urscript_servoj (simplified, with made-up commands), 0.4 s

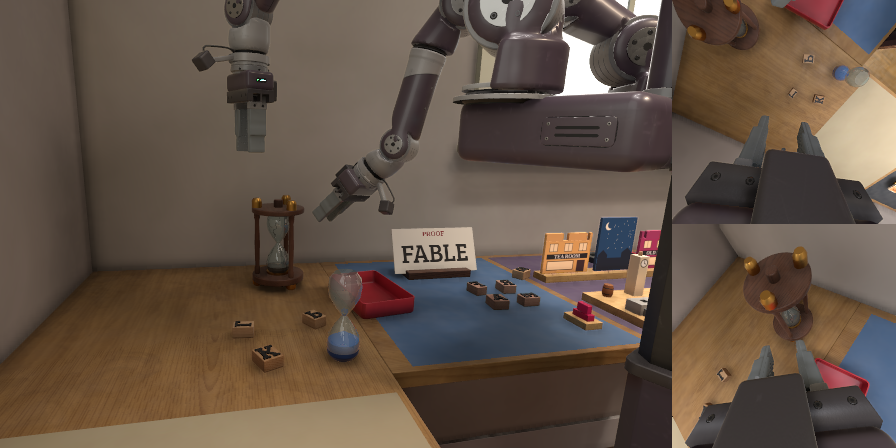R joints -43 55 27 84 20 -32 4, 494 156 193, 64 34 -69, 35 -93 -13, 34. L joints 23 34 9 96 -1 41 -115, 455 356 343, 0 0 -100, -100 5 0, 42. Torso joints 899. Base. Camera -255 704 365, 77 -60 -21, -61 -79 3
right: servoj([-0.7452, 0.9606, 0.4627, 1.4626, 0.3489, -0.5621, 0.0617])
right: rq_move(162)
left: servoj([0.3944, 0.5859, 0.1560, 1.6787, -0.0095, 0.7201, -2.0044])
left: rq_move(140)
set_torso([0.899])
set_base([0.000, 0.000, 0.0000])

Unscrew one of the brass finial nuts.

right: servoj([-0.7849, 1.2200, 0.4802, 1.2606, 0.4173, -0.8670, -0.0621])
left: servoj([0.2657, 0.8500, 0.1429, 1.4203, -0.0030, 0.7218, -2.6832])
